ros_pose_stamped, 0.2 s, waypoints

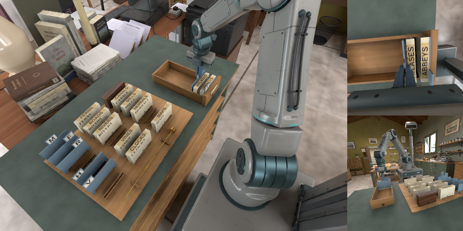R 405 -360 113, -1 -2 -100, -100 4 1, 3. Base. Camera 156 260 697, 32 -50 -81, -86 -52 -2
pose: {position: {x: 0.4049, y: -0.3603, z: 0.1132}, orientation: {x: 0.694, y: -0.720, z: 0.002, w: 0.009}}
gripper: {position: 0.0030}
base: {forward: 0.0000, left: 0.0000, turn_left: 0.000}

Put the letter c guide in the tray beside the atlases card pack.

pose: {position: {x: 0.3976, y: -0.3620, z: 0.1061}, orientation: {x: 0.694, y: -0.720, z: -0.005, w: 0.011}}
gripper: {position: 0.0000}
base: {forward: 0.0001, left: 0.0000, turn_left: 0.000}
